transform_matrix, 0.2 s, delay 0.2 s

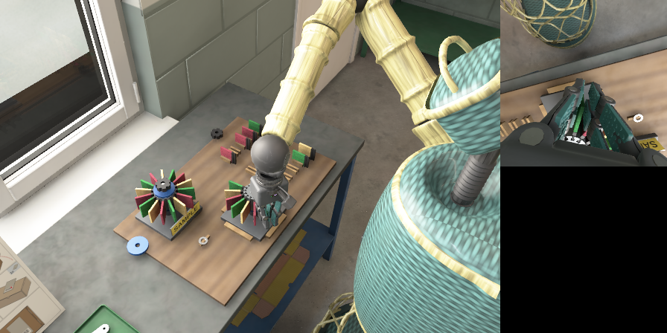R 436 82 107, -1 0 -100, 51 86 0, 11. Camera 59 681 1046, 40 -56 -73, -81 -59 0
matrix: -0.859 0.512 -0.011 0.436 0.512 0.859 0.001 0.082 0.010 -0.005 -1.000 0.107; gripper: 0.011

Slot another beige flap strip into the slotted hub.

matrix: -0.861 0.509 -0.011 0.436 0.509 0.861 0.000 0.082 0.009 -0.005 -1.000 0.114
